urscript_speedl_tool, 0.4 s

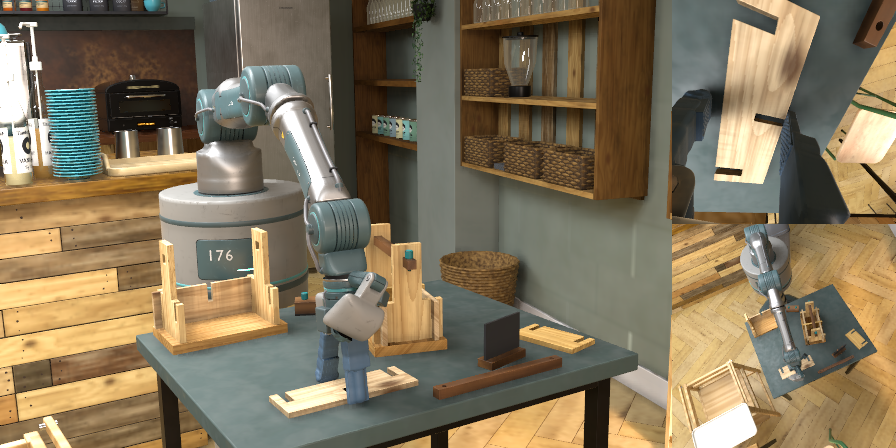R 14 468 1086, 7 99 -12, 48 -14 -87, 80. Base. Camera 481, -1 19 98, 100 3 0

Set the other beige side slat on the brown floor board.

speedl(in_tool([0.001, 0.000, 0.001, 0.00, 0.00, 0.00]), a=5)
rq_move(92)
set_base([0.000, 0.000, 0.000])
